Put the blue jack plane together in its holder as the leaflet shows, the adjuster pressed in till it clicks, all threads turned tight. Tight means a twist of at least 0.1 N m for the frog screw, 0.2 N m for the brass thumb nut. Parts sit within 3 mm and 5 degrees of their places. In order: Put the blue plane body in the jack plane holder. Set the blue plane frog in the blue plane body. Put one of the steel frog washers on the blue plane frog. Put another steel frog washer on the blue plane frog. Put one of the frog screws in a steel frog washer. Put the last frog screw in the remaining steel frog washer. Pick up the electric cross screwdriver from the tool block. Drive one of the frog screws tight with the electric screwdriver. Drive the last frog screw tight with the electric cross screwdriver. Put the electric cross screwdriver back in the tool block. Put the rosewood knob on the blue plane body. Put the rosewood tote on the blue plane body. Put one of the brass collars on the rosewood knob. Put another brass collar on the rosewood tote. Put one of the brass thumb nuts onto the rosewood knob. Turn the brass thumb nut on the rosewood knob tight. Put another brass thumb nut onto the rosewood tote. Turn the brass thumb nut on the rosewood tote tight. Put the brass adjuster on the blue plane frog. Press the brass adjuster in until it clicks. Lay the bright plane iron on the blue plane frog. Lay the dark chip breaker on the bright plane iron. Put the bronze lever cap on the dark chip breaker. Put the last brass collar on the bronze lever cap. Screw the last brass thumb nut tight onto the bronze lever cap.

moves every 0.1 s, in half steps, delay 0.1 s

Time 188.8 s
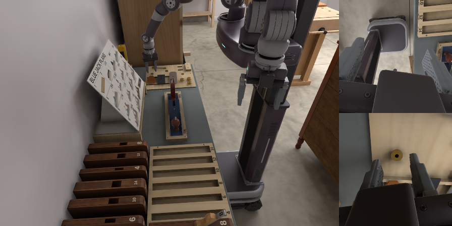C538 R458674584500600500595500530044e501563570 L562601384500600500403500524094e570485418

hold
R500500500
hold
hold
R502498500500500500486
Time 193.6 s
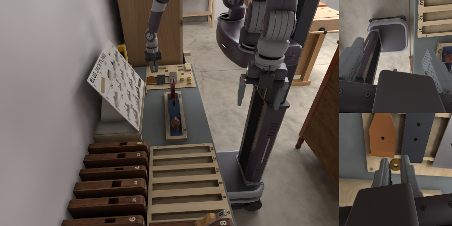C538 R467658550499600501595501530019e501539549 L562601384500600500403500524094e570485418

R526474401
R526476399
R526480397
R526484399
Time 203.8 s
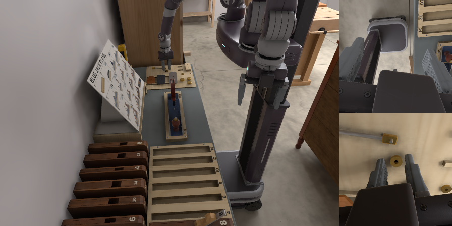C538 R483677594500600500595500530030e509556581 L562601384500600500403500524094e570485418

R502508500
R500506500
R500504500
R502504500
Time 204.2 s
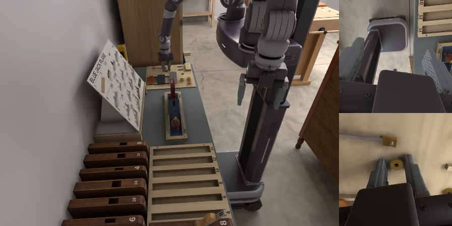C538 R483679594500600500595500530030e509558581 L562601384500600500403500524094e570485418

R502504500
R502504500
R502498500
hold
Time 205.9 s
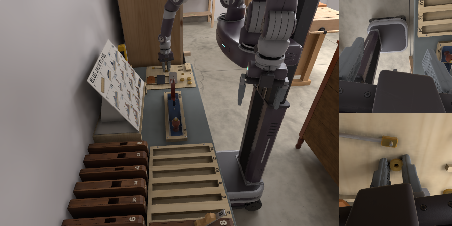C538 R483679594500600500595500530022e509558580 L562601384500600500403500524094e570485418

hold
R502498500500500500496
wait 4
R502480498
R503458494
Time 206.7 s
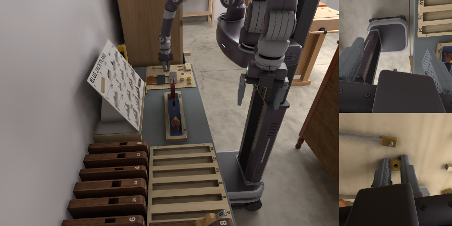C538 R483679594500600500595500530019e509557580 L562601384500600500403500524094e570485418

R505444475
R509440453
R511438432
R514438418
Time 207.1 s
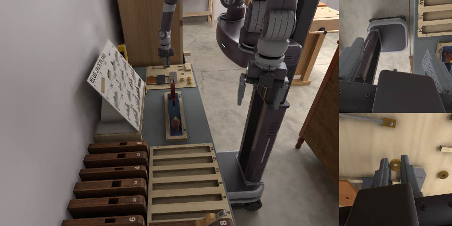C538 R484668589500600501595500530019e509546577 L562601384500600500403500524094e570485418

R515442410
R517446408
R517450408
R514452406
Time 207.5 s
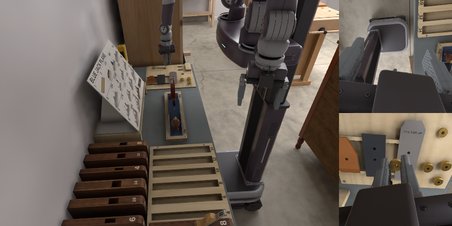C538 R487655569500600501595500531019e508531563 L562601384500600500403500524094e570485418

R516456402
R516462402
R516468400
R515472396
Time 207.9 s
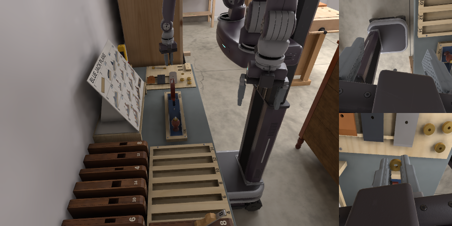C538 R490646548500600501595500530019e511521547 L562601384500600500403500524094e570485418

R515480396
R514490398
R512498402
R511504412
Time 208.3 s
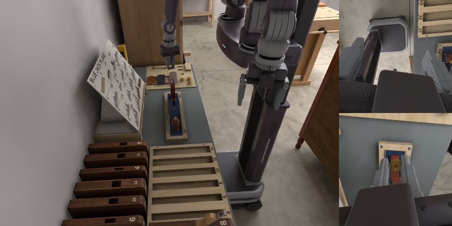C538 R493641522500600501595500531019e515518526 L562601384500600500403500524094e570485419

R509506433
R507504453
R503500476
R501500494498502500500
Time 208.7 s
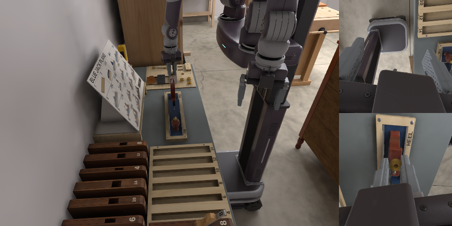C538 R495642509500600501595500531019e516519519 L562601383500600500403500524094e570485419

hold
hold
hold
hold
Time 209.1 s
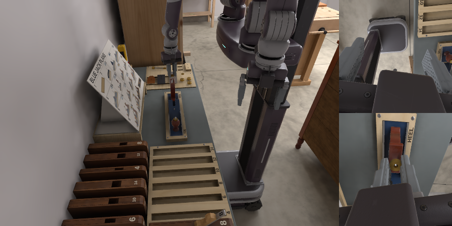C538 R495642508500600500595500530019e516519519 L562601384500600500403500524094e570485418

R502498504
hold
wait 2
R500500500
R500502496
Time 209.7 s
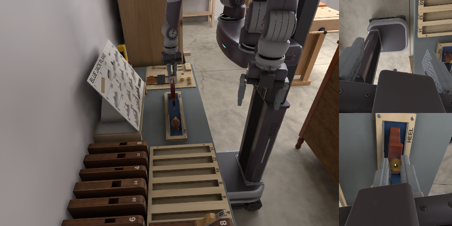C538 R495642508500600500595500530019e516519519 L562601384500600500403500524094e570485418

R501502492
R503502492
R503502492
R501504492
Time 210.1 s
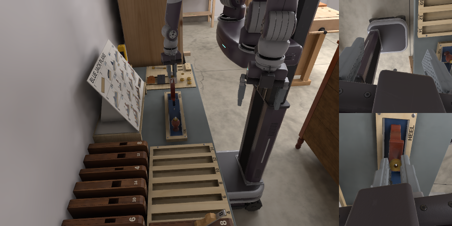C538 R495643506500600500595500530019e516520517 L562601383500600500403500524094e570485418

R501504492
R501502492498498500500
R501504494
R502506500
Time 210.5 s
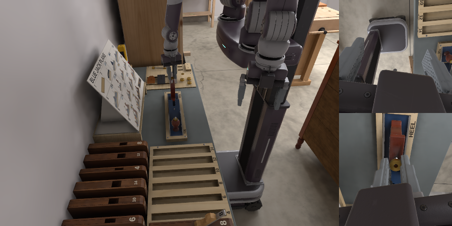C538 R495644504500600500595500531019e516521516 L562601383500600500403500524094e570485418

R500508502
R500508502
R502508502500500500506
R502508504
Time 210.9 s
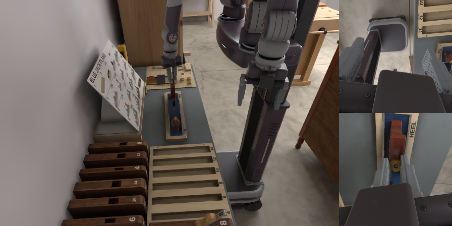C538 R495646504500600499595500530018e515523516 L562601383500600500403500524094e570485418

R500508504
R500506502
R500508502
R500508502
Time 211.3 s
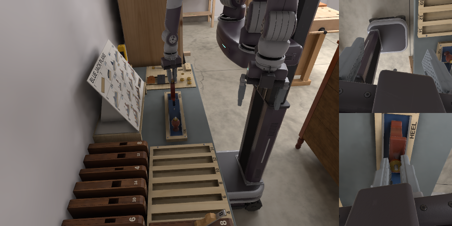C538 R495648504500600500595500530018e515524515 L562601383500600500403500524094e570485418

R500508502
R500508502
R500498502
hold
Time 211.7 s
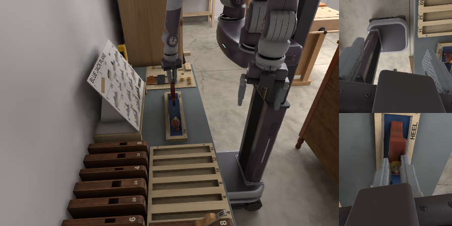C538 R495649504500600500595500530018e514526515 L562601383500600500403500524094e570485418

hold
hold
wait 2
R502498504500500500520
hold
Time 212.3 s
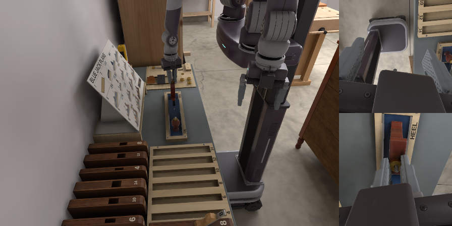C538 R495649504500600500595500531018e514526515 L562601383500600500403500524094e570485418

hold
hold
R500494502
R500478502
R502462504
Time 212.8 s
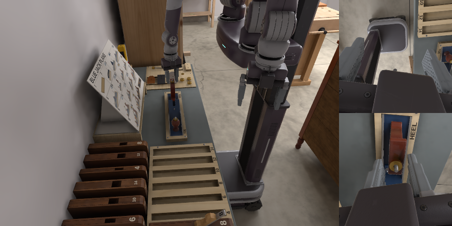C538 R495648504500600500595500531038e515524515 L562601383500600500403500524094e570485418

R507458505502500496500
R513462509505502491500
R518468516509502485500
R523474524512502477500
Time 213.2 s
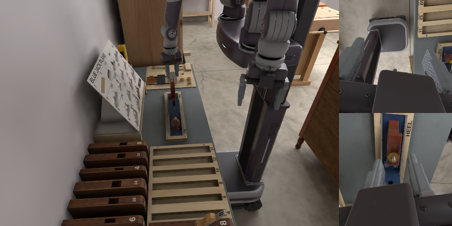C538 R496640505503600501595497530038e517518516 L562601383500600500403500524094e570485418

R530480533513506471500
R532484539513508469500
R530490539513510471500
R528498539511510473500
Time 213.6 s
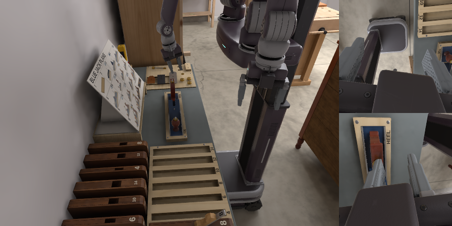C538 R502636511523597510594475525038e515517519 L562601383500600500403500524094e570485418

R526502538508506477500
R524508538504504483500
R525520546495496490500
R528534555485488493500
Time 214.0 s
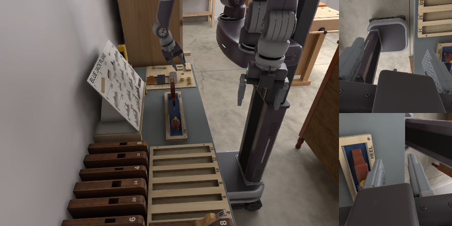C538 R507636519540591514589458518038e511521522 L562601383500600500403500524094e570485418

R531548563481480494500
R533560565477476496500
R528562557478478498500
R523558546482482502500
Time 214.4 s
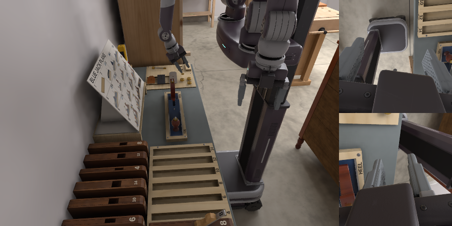C538 R514649534543590505582458538038e505531536 L562601384500600500403500524094e570485418

R517546532491492507500
R511536525497502514500
R506534521498506524500
R506534519499508530500
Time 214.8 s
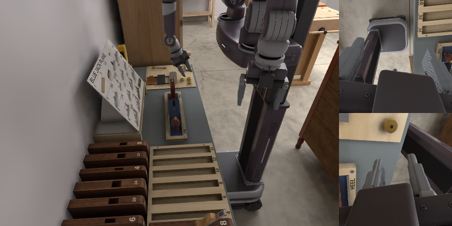C538 R517659541537593501584467544038e505537543 L562601384500600500403500524094e570485418

R506536521502510534500
R506536521503512534500
R506532519503512532500
R506530517503510528500
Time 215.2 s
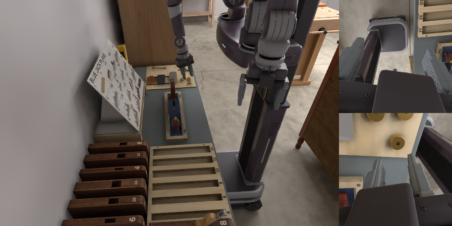C538 R518666545516599499591485538038e507540547 L562601384500600500403500524094e570485418

R508524517502510520500
R509518513501510514500
R505510508
hold
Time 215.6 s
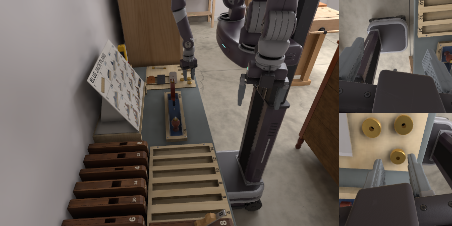C538 R520672549500600500595500530038e509546551 L562601384500600500403500524094e570485418

hold
hold
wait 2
R502504502
R504508502
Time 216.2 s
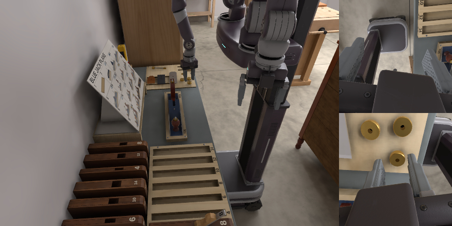C538 R520673549500600500595500530038e509546551 L562601384500600500403500524094e570485418

R506510499
R504510500
R502510500
R500510502
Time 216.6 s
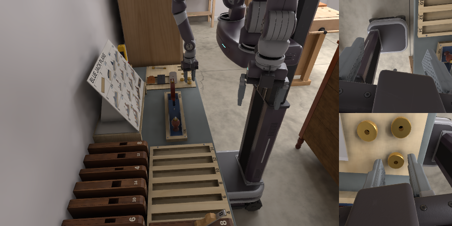C538 R520675549500600500595500530038e509549551 L562601384500600500403500524094e570485418

R500510502
R502508500
R502510500
R500508502
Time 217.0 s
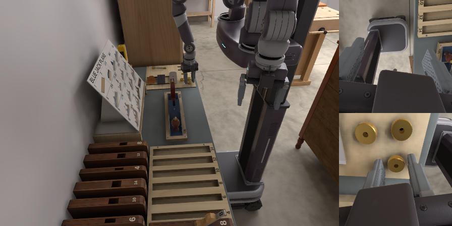C538 R520678549500600500595500530038e508552551 L562601384500600500403500524094e570485418

R500506502
R502506500
R502506500
R500504502
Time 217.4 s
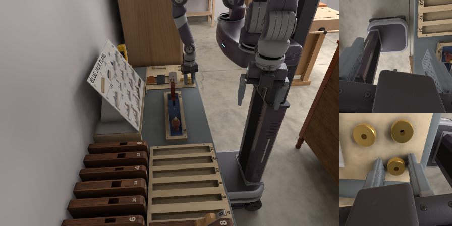C538 R520679549500600500595500530038e508553551 L562601384500600500403500524094e570485418

R500504502
R500500502
hold
hold
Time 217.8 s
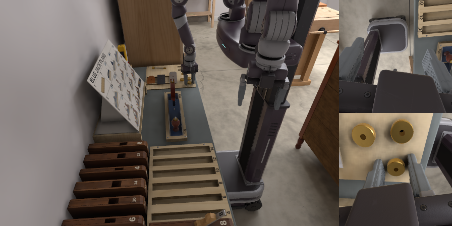C538 R520680549500600500595500530038e508554551 L562601384500600500403500524094e570485418

hold
hold
hold
R500498502
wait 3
R502498500500500500494
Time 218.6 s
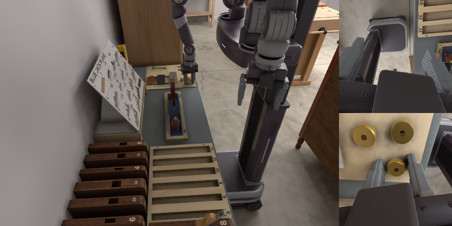C538 R520679549500600500595500530038e508553551 L562601384500600500403500524094e570485418

hold
R502500500500500500494
hold
R500500502500500500494
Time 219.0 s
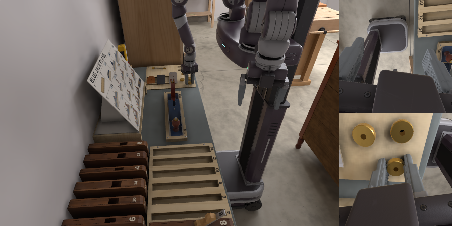C538 R520679549500600500595500530027e508553551 L562601384500600500403500524094e570485418

hold
hold
hold
R502478500
R501456494500498500500
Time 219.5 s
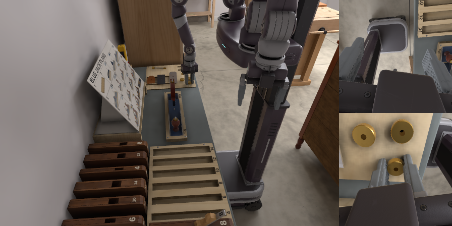C538 R520679549500600500595500530026e508553551 L562601384500600500403500524094e570485418

R502444476500494500500
R499436456500490500500
R494430438500482498500
R486430427498474498500
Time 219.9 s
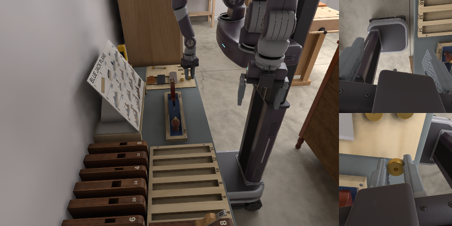C538 R519663540499600501593500538026e510537539 L562601384500600500403500524094e570485418

R482436421498470498500
R477440418498466498500
R473444416498462498500
R471448419498462498500e522450439 Le500500502
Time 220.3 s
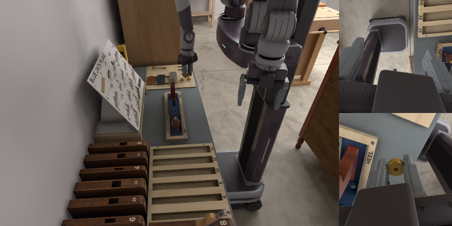C538 R514650521500600501580500560026e517523523 L562601383500600500403500524094e570485418

R467450415498462500500
R463456415500462500500
R463462411500462500500
R464468407500464500500
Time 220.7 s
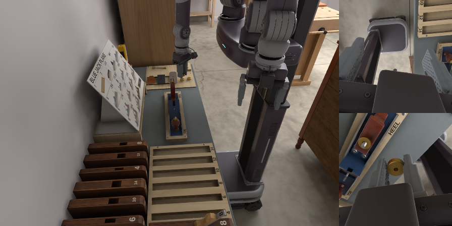C538 R508641504500600501562500578026e521516514 L562601384500600500403500524094e570485419

R464476405498464498500
R464482405498464498500
R466492403498462500500
R468504401498462500500
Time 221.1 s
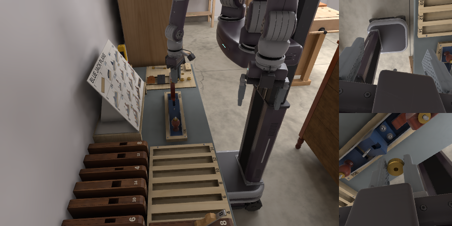C538 R500636483500600501539499592026e523516504 L562601383500600500403500524094e570485419

R472518400498462500500
R478528404498464500500
R484540405496466500500
R489548409496470500500
